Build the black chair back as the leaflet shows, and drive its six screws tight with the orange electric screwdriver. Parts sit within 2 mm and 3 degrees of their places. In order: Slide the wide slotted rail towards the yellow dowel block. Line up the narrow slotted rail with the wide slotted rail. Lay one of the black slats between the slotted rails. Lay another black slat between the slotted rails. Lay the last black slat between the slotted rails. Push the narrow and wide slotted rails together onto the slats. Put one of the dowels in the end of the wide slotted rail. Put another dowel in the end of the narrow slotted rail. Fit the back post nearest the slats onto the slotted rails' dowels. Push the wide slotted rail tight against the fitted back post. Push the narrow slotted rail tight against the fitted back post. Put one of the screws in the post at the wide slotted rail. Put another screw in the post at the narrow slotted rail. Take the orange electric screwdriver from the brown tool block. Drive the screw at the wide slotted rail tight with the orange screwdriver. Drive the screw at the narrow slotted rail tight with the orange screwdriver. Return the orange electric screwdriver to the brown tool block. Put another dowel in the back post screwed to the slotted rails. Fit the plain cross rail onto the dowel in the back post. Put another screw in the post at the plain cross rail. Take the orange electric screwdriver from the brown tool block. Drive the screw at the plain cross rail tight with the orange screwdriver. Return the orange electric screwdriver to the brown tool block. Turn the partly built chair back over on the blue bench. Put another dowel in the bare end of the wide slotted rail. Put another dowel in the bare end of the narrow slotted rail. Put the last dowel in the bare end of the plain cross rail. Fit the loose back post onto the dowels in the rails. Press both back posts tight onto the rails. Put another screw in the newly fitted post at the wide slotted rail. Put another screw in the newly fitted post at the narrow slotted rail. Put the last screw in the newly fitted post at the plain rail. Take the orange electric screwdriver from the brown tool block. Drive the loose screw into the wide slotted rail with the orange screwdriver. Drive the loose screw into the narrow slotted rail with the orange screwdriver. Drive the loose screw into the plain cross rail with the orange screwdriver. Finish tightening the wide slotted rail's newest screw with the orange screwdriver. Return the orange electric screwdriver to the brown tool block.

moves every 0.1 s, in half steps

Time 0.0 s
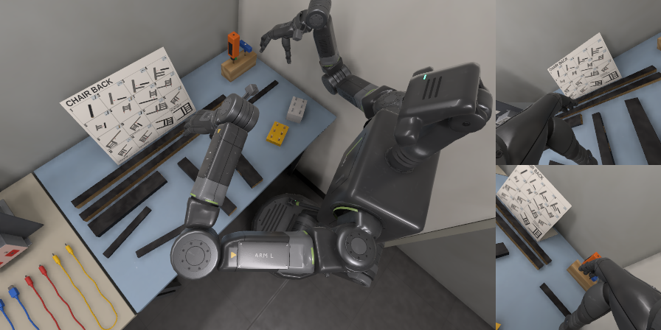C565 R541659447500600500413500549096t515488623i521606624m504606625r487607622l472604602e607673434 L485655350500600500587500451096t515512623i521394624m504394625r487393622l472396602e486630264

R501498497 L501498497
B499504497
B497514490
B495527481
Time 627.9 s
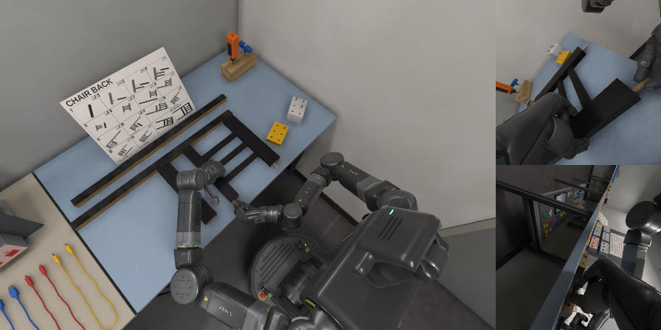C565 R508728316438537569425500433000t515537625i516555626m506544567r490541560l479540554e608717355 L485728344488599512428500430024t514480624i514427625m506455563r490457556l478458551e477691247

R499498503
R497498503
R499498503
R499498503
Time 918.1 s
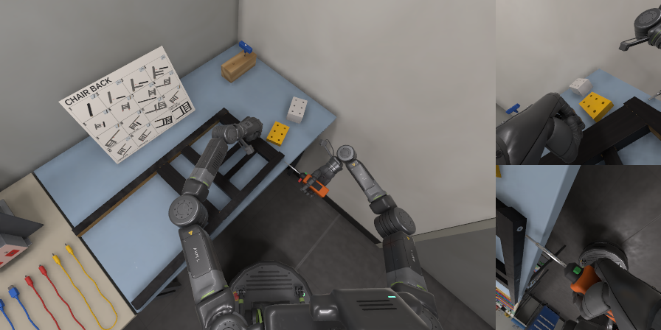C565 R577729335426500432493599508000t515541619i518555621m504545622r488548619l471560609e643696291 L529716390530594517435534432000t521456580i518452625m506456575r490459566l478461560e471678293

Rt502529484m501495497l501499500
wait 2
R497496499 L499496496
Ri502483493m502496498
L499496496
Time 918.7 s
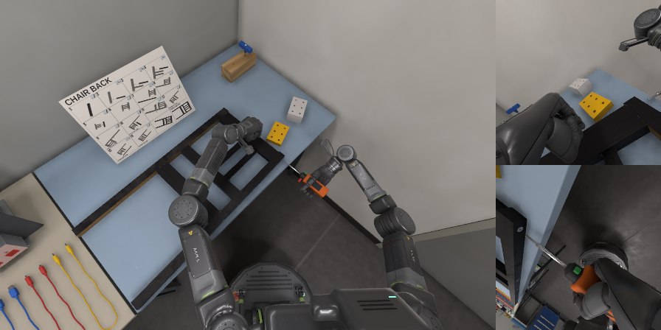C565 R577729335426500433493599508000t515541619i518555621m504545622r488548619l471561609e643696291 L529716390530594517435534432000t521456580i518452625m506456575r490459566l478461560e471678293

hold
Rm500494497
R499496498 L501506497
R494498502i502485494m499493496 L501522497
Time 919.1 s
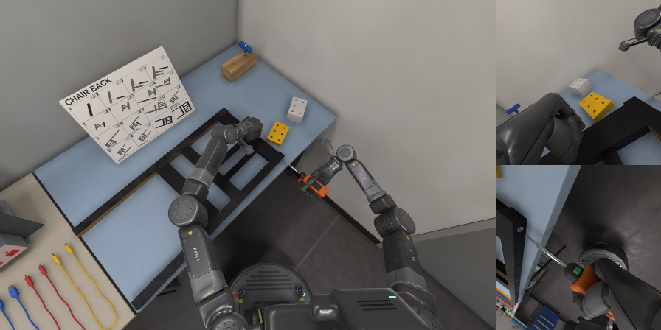C565 R577729335426500433493599508000t515541619i518554620m506545622r488548619l471561609e643696291 L529716390530594517435534432000t521456580i518452625m506456575r490459566l478461560e471678293

R492498507 L501530497
R490498508i501487495 L499526498
R493498505i499490497m498492495l499497500 L500520496
L502516495
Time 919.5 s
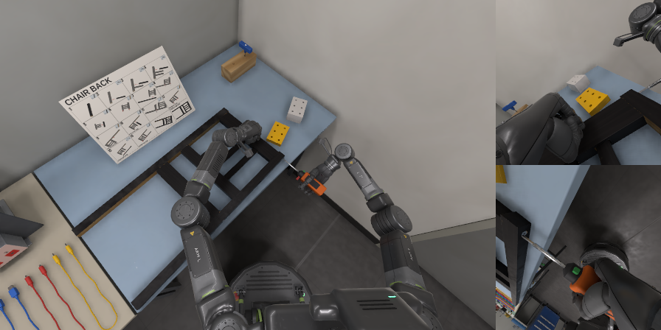C565 R575729337426500432493599508000t516540619i522554620m506545622r488549619l472562609e640695293 L529722390530594517435534432000t521456580i518452625m506456575r490459566l478461560e472682293

R499496498 L503516492
Ri499487496m499494497 L505516491
L504522490
L508528488e503506501
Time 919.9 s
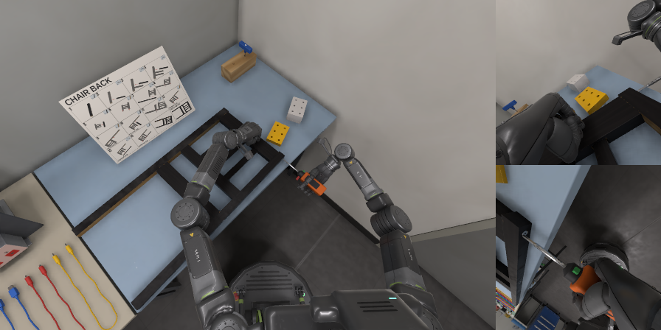C565 R575729337426500433493599508000t516540619i521555622m506545622r488549619l471562609e639695293 L529723389531593518435535432000t521456580i517452625m506456575r490459566l478461560e472683292

Ri499486494m498492495l500496499 L508532488i500501500e503508501
L509532490495502504500
Li500502499
Rt502530484i498488496m499494497l499497500 Li500503499
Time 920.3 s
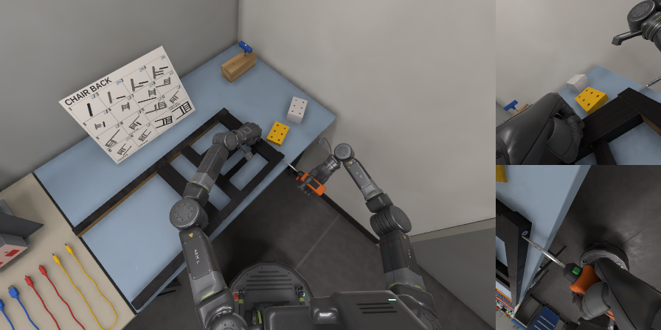C565 R575729337426500433493599508000t516540619i522554621m506544621r488549619l472562609e639695293 L529723389531593519436535432000t521456580i517450625m506456575r490459566l478461560e471682293

hold
Li500502499
Ri499486495m499492495 Li500503499
R503496501
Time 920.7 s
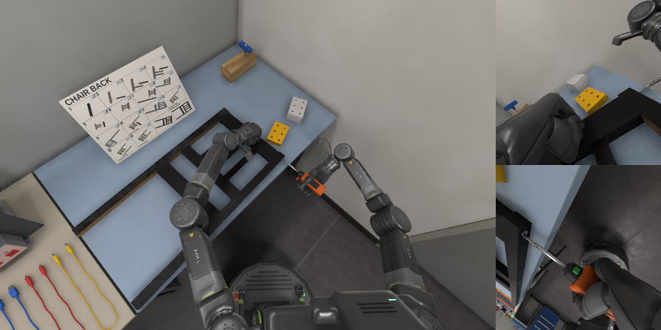C565 R575729337426500433493599508000t516540619i521555621m506545622r488549619l472562609e639695293 L530723389531593519436535432000t521456580i517451625m506456575r490459566l478461560e471682293

Rm499493496l500496499 Li500504499
Rm500498500
L509532490
Ri499485494m500497498l500498500
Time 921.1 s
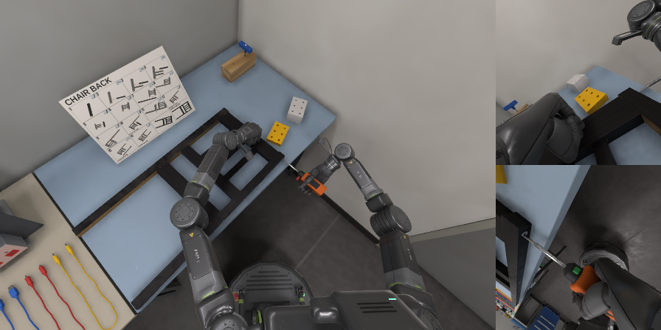C565 R575729337426500433493599508000t516540619i521555621m504545622r488549619l472561609e639695293 L530724389531593519436535432000t521456580i517452625m506456575r490459566l478461560e471682293

Li500502499
R502500499 L508536488
R502504499i501484494m501497499l501497500 L508538488i500503499
R501504497 L508542488
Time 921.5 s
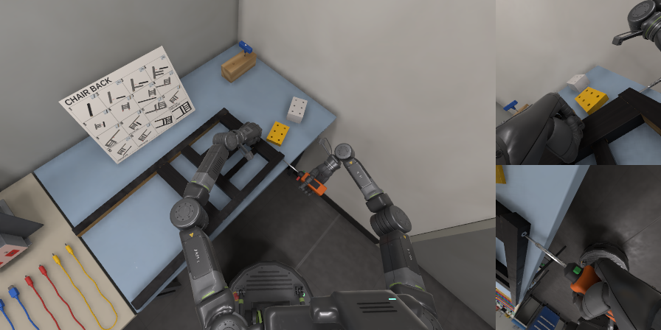C565 R576729337426500433493599508000t515541619i519555621m504545622r488549619l471562609e639695293 L530724389531593520436536432000t521456580i517452624m506456575r490459566l478461560e471682293

L509544486
Ri499486495m500494497l501496499 L509548486i500502499
L510550487
L510552487
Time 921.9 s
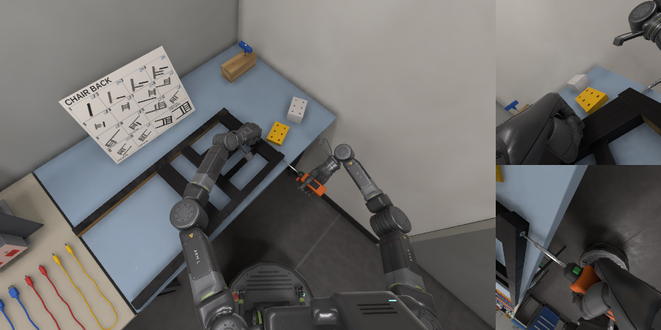C565 R575730337426500433493599508000t516541619i520555621m505545622r488549619l472561609e639696293 L530724389531593520436536432000t521456580i517452624m506456575r490459566l478461560e471683292

R501498502i500484493
hold
hold
Ri502484493l501498500
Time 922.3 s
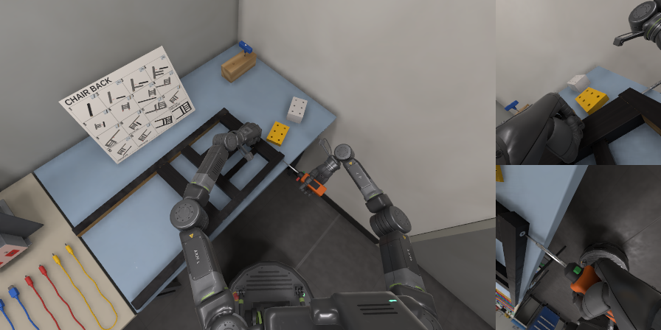C565 R575730337426500433493599508000t516541619i518554620m505544622r488548619l471560609e639696293 L530724389532593520436537432000t521456580i517452624m506456575r490459566l478461560e471683292

Li500501499
R501500502i501486495
Ri498492499
hold
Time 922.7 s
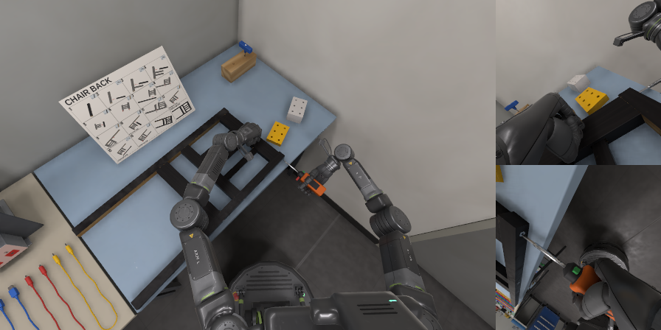C565 R575730337426500433493599508000t516540619i521555621m505545622r488549619l472562609e639696293 L530724389532593520436537432000t521456580i517452624m506456575r490459566l478461560e471683292

R501498502i499487496m500494497
Ri499484493 Li500501499
Li500500499
Ri499485494m500496498
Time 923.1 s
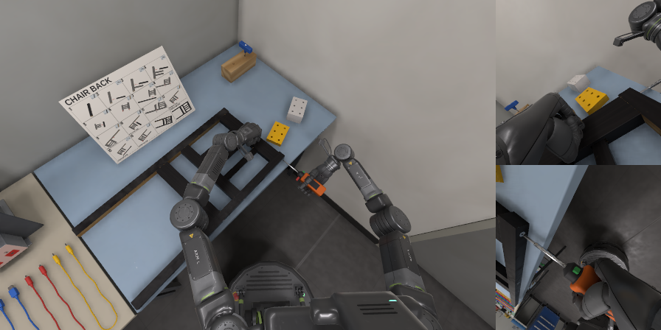C565 R575730337426500433493599508000t516541619i521554621m504544622r488549619l472562609e639696293 L530724389532593520436537432000t521456580i517452624m506456575r490459566l478461560e471683292

L509554486
L509556486i500499500
Ri499487495m501498499
R501500502 Li500499500
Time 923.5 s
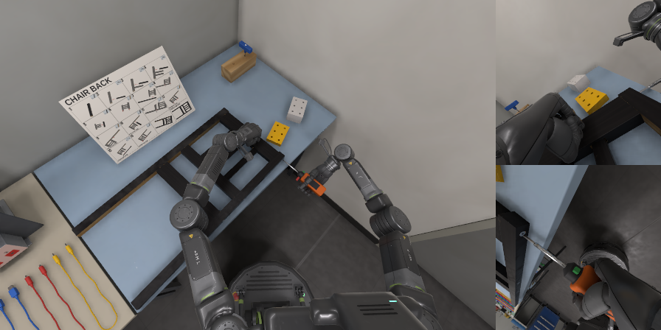C565 R575730337426500433493599508000t516541619i521555621m504545622r488549619l472562609e639696293 L530724389532593521436537432000t521456580i517452625m506456575r490459566l478461560e471683292

L510556487i500498500
Ri499488496m500495497
Li499498500
Li499497500
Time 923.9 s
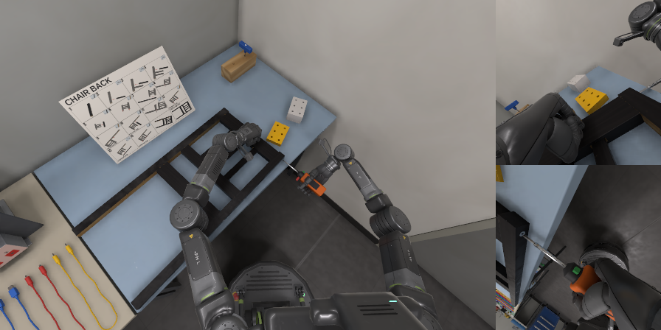C565 R575730337426500433493599508000t516541619i522555621m503544621r488549619l472562609e639696293 L530724389532593521436537432000t521456580i517451625m506456575r490459566l478461560e471683292

Ri499487495m501499500
Li499496500
R501500504
Ri498488496m501496498 Li499496501
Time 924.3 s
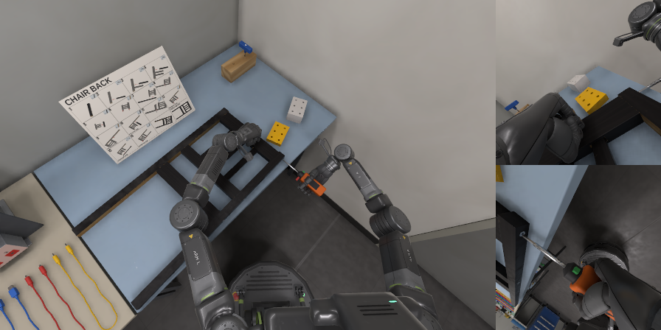C565 R575730337426500433493599508000t516541619i522555621m504545622r488549619l472562609e639696293 L530724389532593521436537432000t521456580i517451625m506456575r490459566l478461560e471683292

Rm501495497
Li499495501
Ri500485494m500493496
Rt501529484m500492495
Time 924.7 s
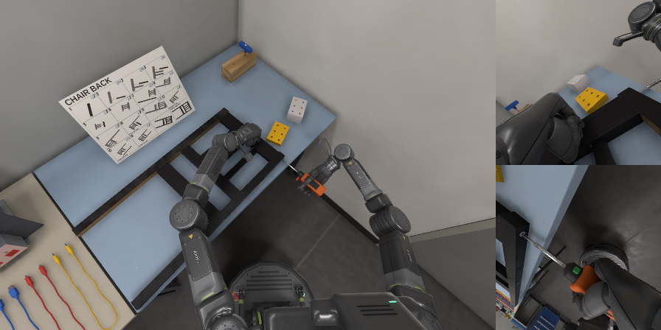C565 R575730337426500433493599508000t516541619i522555621m505545622r488549619l472562609e639696293 L529724389532593521436537432000t521456580i517450625m506456575r490459566l478461560e471683292

R500502504
R498502505i498489496m500496498 Li499495501
R497500508i497490497m500500501
R498500507 Li499494501
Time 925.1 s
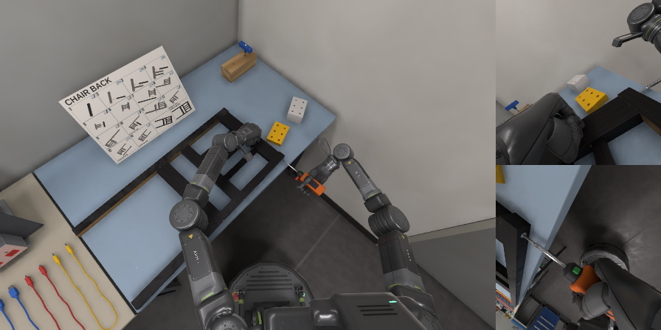C565 R575730337426500433493599508000t516541619i521555621m504545622r488549619l472562609e637695294 L529724389532593521436537432000t521456580i517450625m506456575r490459566l478461560e471683292

R498500507i499487495r500499500
R498502505t502529485i500484494m501496498 Li499494501
R496500506 Li499494501
R495498509i498487496 Li499494501
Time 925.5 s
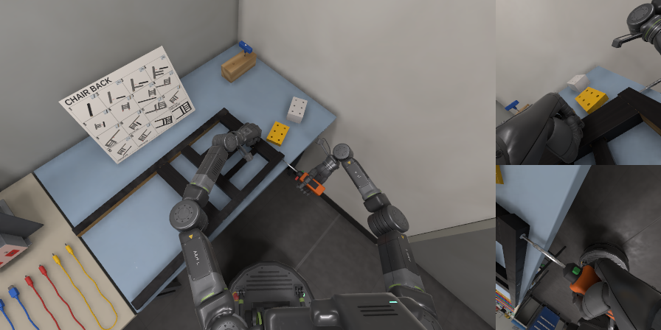C565 R575730337426500433493599508000t516540619i523555621m504545622r488549620l472563609e637695294 L529724389532593521436537432000t521456580i517450625m506456575r490459566l478461560e471683292

R494498511i497488496 Li499494501
R492498512 Li499494501
R489500511500498500500i499484494 Li499494501
R493500509 Li499494501
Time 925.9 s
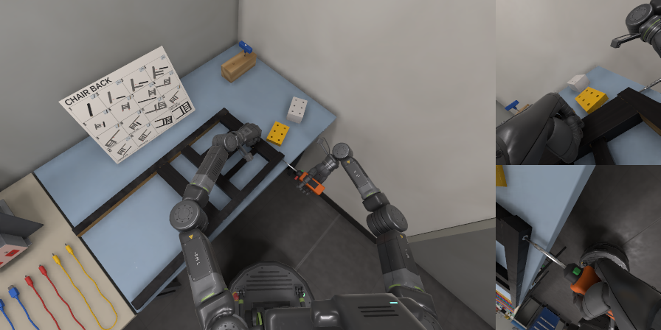C565 R574730338426501433493599509000t514541619i519556622m504545622r488549620l470562609e635695294 L529724388531593521436537432000t521456580i517449625m506456575r490459566l478461560e471683292

R493498509i500483493 Li499494501
Li499494501
hold
hold
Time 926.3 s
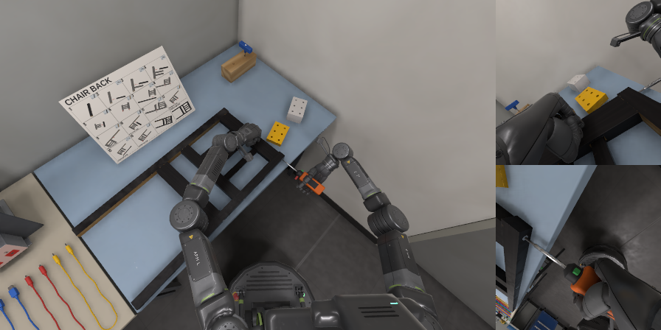C565 R574730338426504433495599511000t514541619i520555621m504545622r488549620l470562609e636695294 L529724388531593521436537432000t521456580i517449625m506456575r490459566l478461560e471683292

Rt504529485i500485494m501495497l502496499
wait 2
Rt506530484i498487495m501493496r500498499l502497500 Li499495501
hold
R490496508
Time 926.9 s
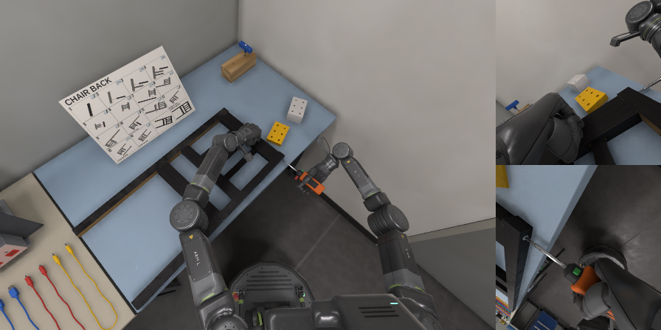C565 R574730338426504433495599511000t515541619i519555621m503545622r488549619l471562609e636694294 L529724388531593521436537432000t521456580i517449625m506456575r490459566l478461560e471683292

R488498509i500486495m502495497 L513556490
hold
R487498511 L515556490
hold
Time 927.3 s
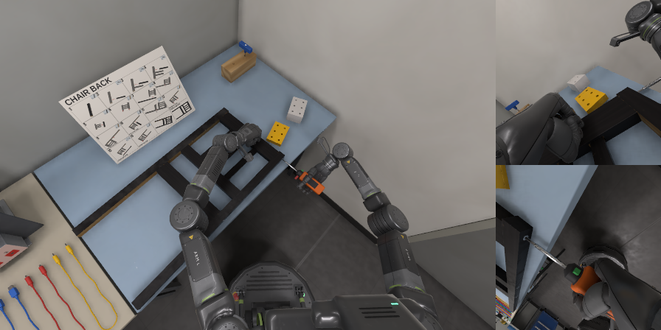C565 R574730339426504433495599511000t515541619i519555621m506545622r488549619l471562609e636694295 L530724388531593521436537432000t521456580i516447626m506456575r490459566l478461560e471684292

R485498512 Li500497500
R485498510 L515558490i500498500
Li500499500
L515558488
L515558488i500500499
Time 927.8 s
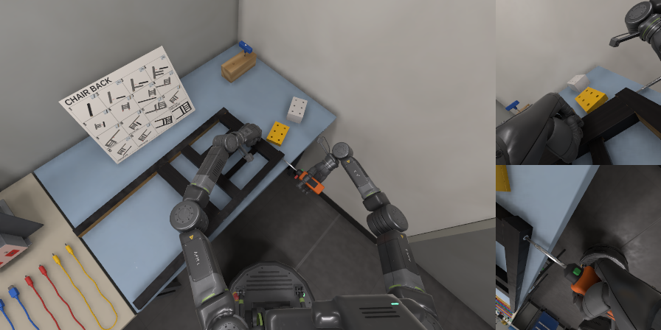C565 R574730339425504434495599511000t515541619i519555621m506545622r488549619l471562609e635694295 L530724388531593521437537432000t521456580i516446626m506456575r490459566l478461560e471684292

Li500501499
L515558488
Li500502499
L516560487i501503499
hold
Li501504498
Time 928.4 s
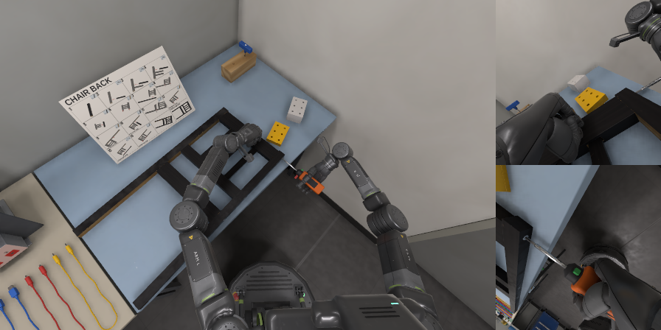C565 R574730339425504434495599511000t515541619i519555621m506545622r488549619l471562609e635694295 L530724388531592522437537432000t521456580i516447626m506456575r490459566l478461560e471684292

hold
Li501505498
hold
R488498507496496501500 L511560489i501506498
R490500506501496497500 L506560493
R491502506502496495500 L503560497i501506498
R493502505504496494500 L497560497i501506498
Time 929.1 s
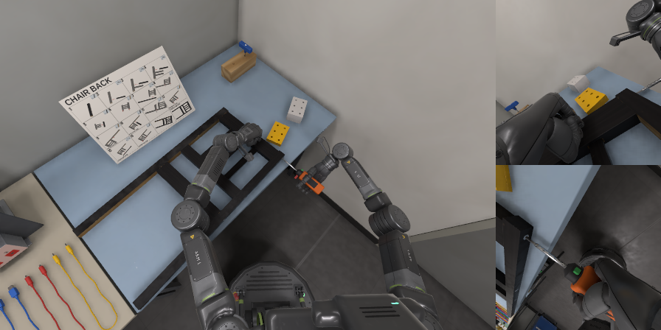C565 R574731339425508434498599514000t516541619i519554621m506545622r488549619l471562609e637694294 L530724389532592521436537432000t521456580i517449625m506456575r490459566l478461560e472684293

R495502504506496493500 L494560496
R500504500507496491500 Li501504498
R507504495
R516504487500498496500 L493560494
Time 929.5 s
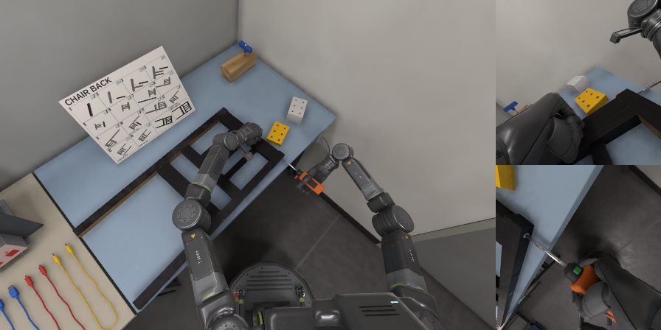C565 R574731339427515434502598520000t517541619i519554621m506545622r488548619l471561609e640694293 L530724389533592520436537433000t521456580i517450625m506456575r490459566l478461560e472684293

R521502483 L495550493
R520500486 L494538491i500503498
R512498493 L494526491
R503498497 L496514491
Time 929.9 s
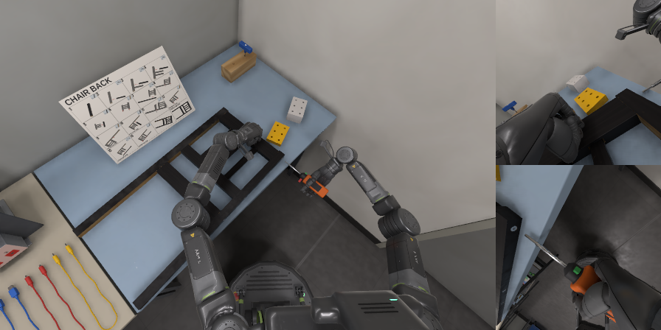C565 R578732336427515433502598519000t517541619i519554621m506545622r488548619l471561609e646695291 L530724389531593519435536432000t521456580i517450625m506456575r490459566l478461560e472683293

L496502491
L497490488
Rt503529484l500498499 L498472490i500501499
L500456494i500499500
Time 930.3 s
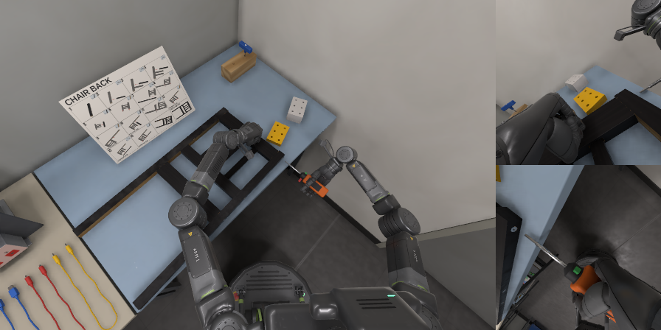C565 R578732336427514433502598519000t517541619i519554621m506545622r488548619l471561609e646695291 L530723388530594517435533432000t521456580i518454624m506456575r490459566l478461560e470681292

L501454497i500499500
L501464497e502476506
L501478497
Li500499500
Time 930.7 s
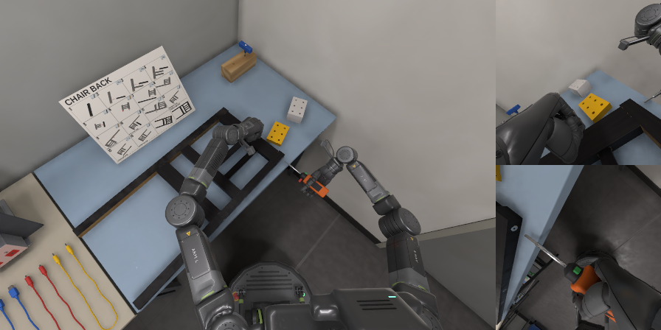C565 R578732336427514433502598519000t516541619i519554621m506545622r488548619l471560609e646695290 L530714388529594517434533432000t521456580i518455624m506456575r490459566l478461560e469676293

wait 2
Li499497501
hold
R500498496 Li500498501
R500498494 L501500497i500498501
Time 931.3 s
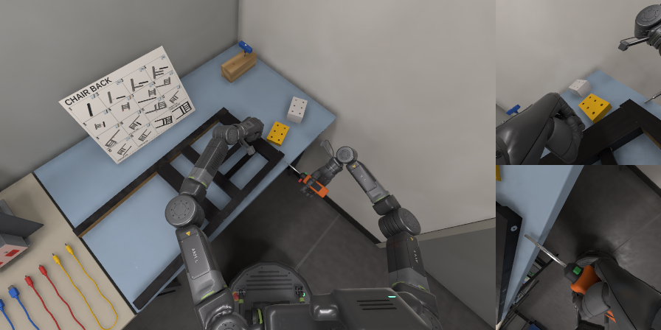C565 R578732335427514433502598519000t516541619i519554621m506545622r488548619l471560609e646695290 L530714388530594517434533432000t521456580i517454624m506456575r490459566l478461560e469676293

hold
R499498498
hold
R501498497 L499500496
R516494491498502501500 L493494481500502504500
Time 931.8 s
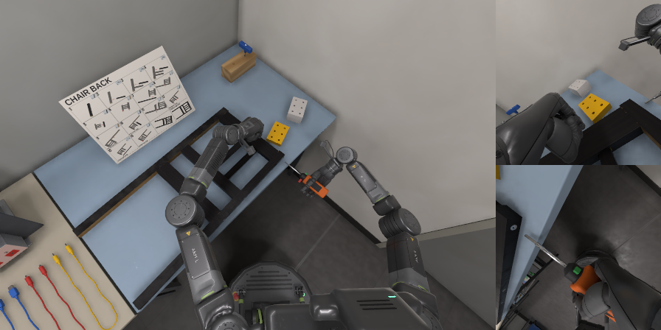C565 R578732335427514433502598519000t516541619i519554621m506545622r488548619l471560609e647695290 L530714388530594517434533432000t521456580i518453624m506456575r490459566l478461560e469676293

R533488485493506503500t502529484i501486495l500499500 L484486459501502508500
R543476494486514508500 L472476436503502512500
R539466510481520512500 L464472420502504516500
R535464523477524513500 L459470413501504519500e430460453
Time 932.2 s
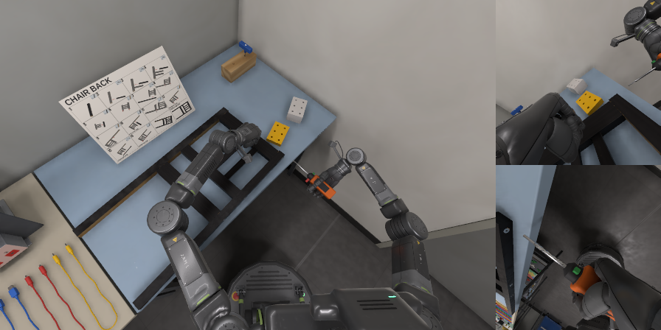C565 R585727335421504439498600509000t516541619i521555621m507545622r488548619l471561609e652695287 L524710377522596518431528434000t521456580i518453624m506456575r490459566l478461560e456672286

R533464523475524514500 L460472410499504520500e435458450
R535464523475524514500 L460470410499506520500e440464446
R535464523475524514500 L460470410500506517500e446470446
R533462523476524516500 L461468412500506517500
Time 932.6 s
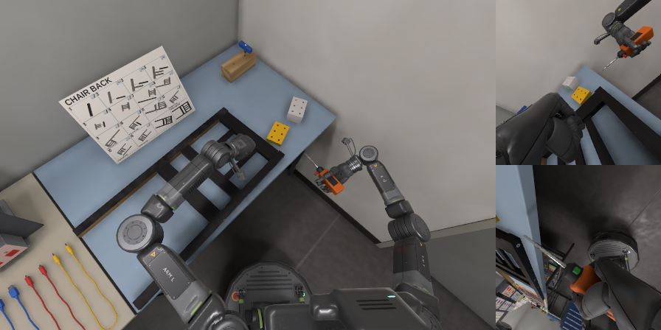C565 R592719341412485456487599493000t516541619i521555621m507545622r488548619l472561609e654695286 L515704358509598519425519436000t521456580i518453624m506456575r490459566l478461560e442663274

R532462522475524514500 L460470410499504520500
R532462522475524514500 L461470412500504522500
R532462522475524514500 L459470413501506519500
R530462522475524514500 L460470415501506519500
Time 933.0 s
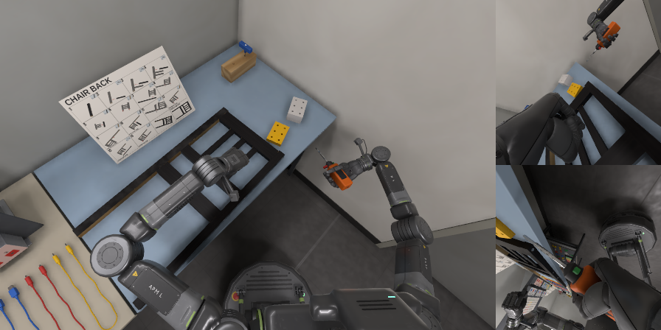C565 R599711347408468476473594478000t516541619i521555621m507545622r488548619l472561609e657696285 L506699340496598520421509439000t521456580i518453624m506456575r490459566l478461560e433660262

R530460522475526514500 L462472416501504519500
R530460522475526514500 L470478430500504515500
R532462520476524516500 L479484452497502510500
R530460522476524516500 L489490477498502505500
